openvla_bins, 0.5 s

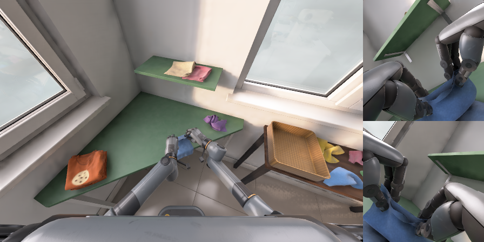R 35 95 775, -52 11 85, -43 -89 -15, 0, tips 16 37 125, 24 51 125, 6 50 125, -13 48 121. L -37 119 756, 3 -7 100, 5 100 7, 0, tips 16 -36 124, 24 -50 125, 6 -52 126, -13 -48 121. Base. Head 0 50. Camera 1522, 0 -64 -77

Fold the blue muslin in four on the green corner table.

114 90 138 102 135 121 0 128 128 128 128 128 128 128 128 128 128 128 128 114 89 139 103 136 122 0 128 128 128 128 128 128 128 128 128 128 128 128 128 128 128 128 128
